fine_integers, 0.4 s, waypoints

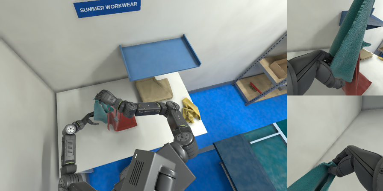R 560 -2 441, 75 40 -53, 47 25 85, 1, tips 15 26 105, 18 40 105, 6 39 106, -11 38 102, -23 47 92. L 555 62 185, -40 -68 -62, -86 51 0, 53, tips 13 -7 104, 17 -72 105, 3 -72 105, -10 -73 102, -23 -74 92. Base. Camera 119 49 1214, 35 -32 -88, -59 -80 6
55952,-168,44125,12220,20451,11389,90,1469,2581,10546,1845,3973,10475,639,3888,10557,-1061,3760,10239,-2282,4666,9164,55491,6177,18514,11376,-19979,5525,5296,1286,-662,10433,1740,-7203,10522,301,-7232,10512,-1043,-7252,10180,-2307,-7423,9163,0,0,0

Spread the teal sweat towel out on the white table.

55956,-160,44141,12212,20453,11384,0,1487,5206,9536,1544,2630,9834,430,3131,10179,-1065,3770,10244,-2268,4632,9105,55407,6031,18355,11399,-19983,5529,5310,1288,-666,10431,1744,-7200,10525,372,-7295,10480,-1085,-7315,10228,-2300,-7405,9130,-1,-23,-1
